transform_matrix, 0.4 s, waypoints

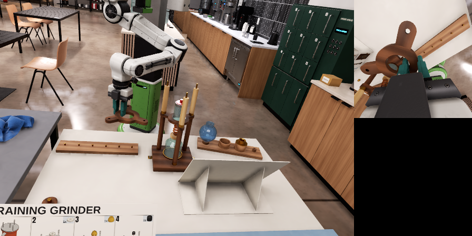R 646 242 307, 0 0 -100, 1 -100 0, 25. Base. Camera 1464 766 818, -85 -26 -47, -37 92 15
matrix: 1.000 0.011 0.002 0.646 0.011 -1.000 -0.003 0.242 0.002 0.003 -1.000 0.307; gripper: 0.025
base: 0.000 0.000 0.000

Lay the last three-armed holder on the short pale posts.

matrix: 0.890 0.456 0.003 0.593 0.456 -0.890 0.001 0.310 0.003 0.000 -1.000 0.399; gripper: 0.000
